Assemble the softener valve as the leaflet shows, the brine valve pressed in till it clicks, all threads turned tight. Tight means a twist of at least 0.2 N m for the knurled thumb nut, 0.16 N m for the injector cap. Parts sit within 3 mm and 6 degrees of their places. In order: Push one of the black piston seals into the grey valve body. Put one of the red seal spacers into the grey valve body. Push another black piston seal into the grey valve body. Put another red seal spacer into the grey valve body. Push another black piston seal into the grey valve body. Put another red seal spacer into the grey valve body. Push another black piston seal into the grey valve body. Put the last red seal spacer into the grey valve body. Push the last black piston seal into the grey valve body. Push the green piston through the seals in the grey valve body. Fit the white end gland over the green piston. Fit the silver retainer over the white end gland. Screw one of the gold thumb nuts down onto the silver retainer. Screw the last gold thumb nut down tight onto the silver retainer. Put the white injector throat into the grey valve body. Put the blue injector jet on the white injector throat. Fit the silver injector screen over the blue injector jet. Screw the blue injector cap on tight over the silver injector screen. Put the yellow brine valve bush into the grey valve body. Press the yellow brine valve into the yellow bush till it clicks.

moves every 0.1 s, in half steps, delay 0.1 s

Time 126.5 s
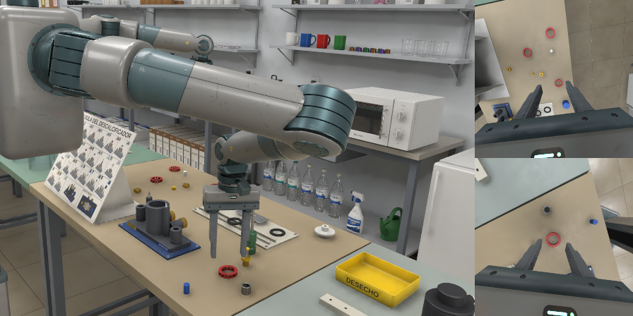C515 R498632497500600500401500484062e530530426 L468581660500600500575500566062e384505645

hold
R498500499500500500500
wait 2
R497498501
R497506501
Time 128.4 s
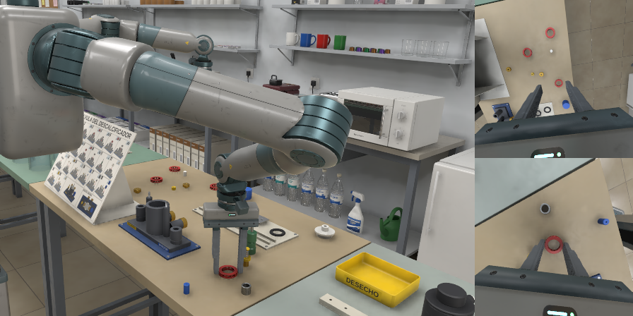C515 R498642498500600500401500486046e530536429 L468581660500600500575500566062e384505645

hold
R498498499500500500493
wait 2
R496476500
R491450507500498500500
R473426521500492500500
R452416540498484499500
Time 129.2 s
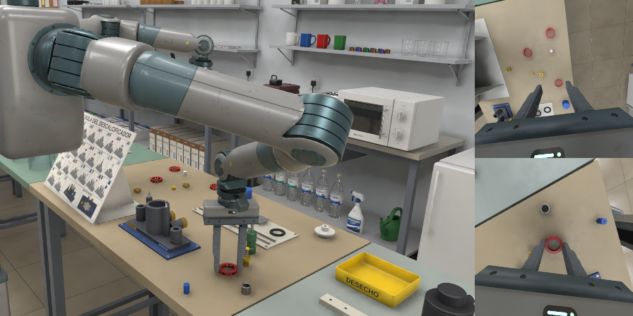C515 R498639498500600500401500486046e530534428 L468581660500600500575500566062e384505645

R432416558498478499500e522478590
R419420572498474499500e525478620
R412424577500472500500e520476635
R409426579500470500500e514474643
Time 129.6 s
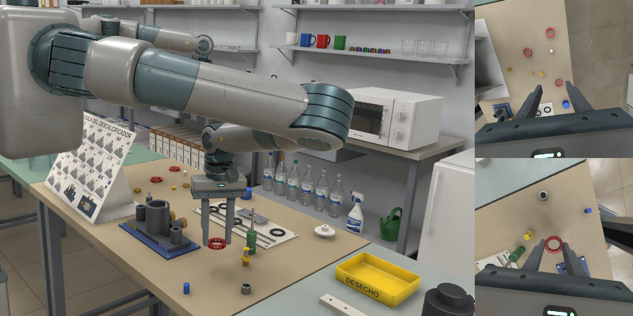C515 R488625506500600500403500475046e533530440 L468581660500600500575500566062e384505645

R408426576499470502500
R408428576499470502500
R407434580499470502500
R404442581500468500500e475470659
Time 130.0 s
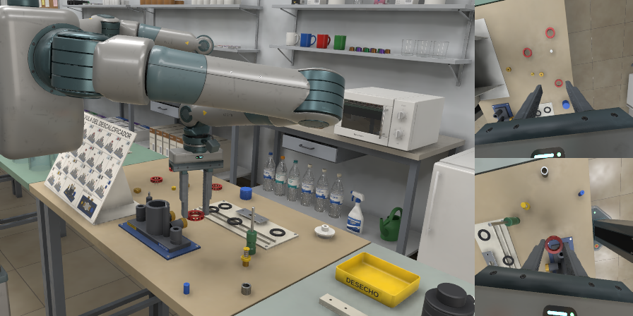C515 R473613520500600500409500459046e534526465 L468581660500600500575500566062e384505645

R400458585500468500500e463478662
R400474585500466500500e452484658
R409496579502470501500
R424512565502474501500
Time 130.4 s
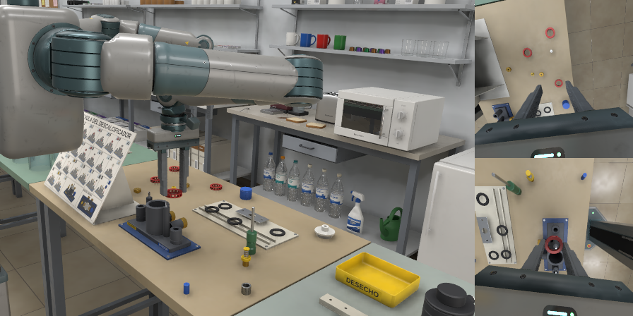C515 R457605534501600499418500442046e528522493 L468581660500600500575500566062e384504645

R449532543502484501500
R471542522
R489534506502496501500
R496518498
